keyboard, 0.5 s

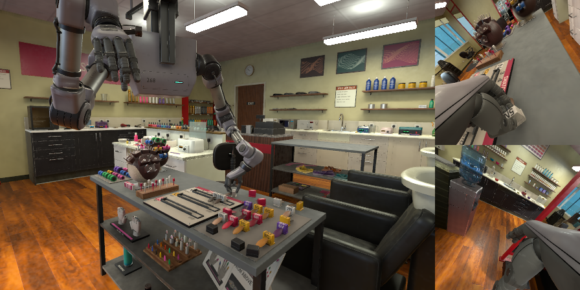R -204 -73 540, 14 99 0, 48 -7 -88, 96, tips 15 -12 123, 26 105 124, 5 106 125, -16 106 122, -40 102 103. L 91 396 1209, 0 100 0, 98 0 -17, 15, tips 15 -30 125, 22 -60 126, 5 -60 126, -11 -40 66, -27 -37 59. Base. Camera 431, 0 13 99, 100 -1 0

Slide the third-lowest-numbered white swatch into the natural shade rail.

L> a9 r58 s41 k1 q17 j5 x15 thumb 2 -20 -7 index -1 7 -4 middle 0 10 -5 ring 0 0 -5 little 0 1 -3
